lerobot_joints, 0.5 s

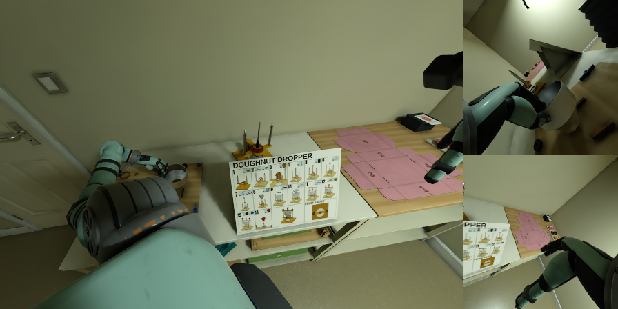R joints 137 46 -92 107 -110 92 -118, 405 11 482, 0 0 -100, 100 0 0, 81, tips 13 -10 103, 18 89 104, 3 90 105. L joints -32 43 60 66 148 -122 -54, 86 642 120, 27 -17 -95, -80 50 -32, 0, tips 12 -32 104, 19 -43 106, 4 -46 106. Torso joints 320. Base. Head 52 41. Camera 70 70 655, 42 59 -69, 79 -61 -4
{"right_j1.pos": 136.8, "right_j2.pos": 45.8, "right_j3.pos": -91.5, "right_j4.pos": 107.1, "right_j5.pos": -109.9, "right_j6.pos": 91.7, "right_j7.pos": -117.8, "right_grip.pos": 100, "right_thumb_x.pos": 12.6, "right_thumb_y.pos": -10.3, "right_thumb_z.pos": 103.3, "right_index_x.pos": 17.8, "right_index_y.pos": 89.0, "right_index_z.pos": 104.3, "right_middle_x.pos": 3.4, "right_middle_y.pos": 89.6, "right_middle_z.pos": 105.3, "left_j1.pos": -32.0, "left_j2.pos": 43.2, "left_j3.pos": 60.3, "left_j4.pos": 65.7, "left_j5.pos": 148.3, "left_j6.pos": -121.5, "left_j7.pos": -54.2, "left_grip.pos": 0, "left_thumb_x.pos": 11.8, "left_thumb_y.pos": -32.0, "left_thumb_z.pos": 104.4, "left_index_x.pos": 18.9, "left_index_y.pos": -42.7, "left_index_z.pos": 105.7, "left_middle_x.pos": 3.5, "left_middle_y.pos": -46.3, "left_middle_z.pos": 105.6, "t1.pos": 320.1, "forward.pos": 0.0, "left.pos": 0.0, "turn_left.pos": 0.0, "pan.pos": 52.1, "tilt.pos": 41.4}

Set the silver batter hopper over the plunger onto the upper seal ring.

{"right_j1.pos": 136.8, "right_j2.pos": 45.8, "right_j3.pos": -91.5, "right_j4.pos": 107.0, "right_j5.pos": -109.9, "right_j6.pos": 91.7, "right_j7.pos": -117.8, "right_grip.pos": 100, "right_thumb_x.pos": 12.6, "right_thumb_y.pos": -10.3, "right_thumb_z.pos": 103.3, "right_index_x.pos": 17.8, "right_index_y.pos": 89.0, "right_index_z.pos": 104.3, "right_middle_x.pos": 3.4, "right_middle_y.pos": 89.6, "right_middle_z.pos": 105.3, "left_j1.pos": -36.1, "left_j2.pos": 38.4, "left_j3.pos": 63.8, "left_j4.pos": 92.1, "left_j5.pos": 142.9, "left_j6.pos": -106.7, "left_j7.pos": -36.0, "left_grip.pos": 0, "left_thumb_x.pos": 15.2, "left_thumb_y.pos": -44.1, "left_thumb_z.pos": 100.3, "left_index_x.pos": 16.7, "left_index_y.pos": -35.3, "left_index_z.pos": 101.9, "left_middle_x.pos": 3.8, "left_middle_y.pos": -42.3, "left_middle_z.pos": 103.2, "t1.pos": 319.9, "forward.pos": 0.2, "left.pos": -0.2, "turn_left.pos": 0.0, "pan.pos": 52.1, "tilt.pos": 41.4}
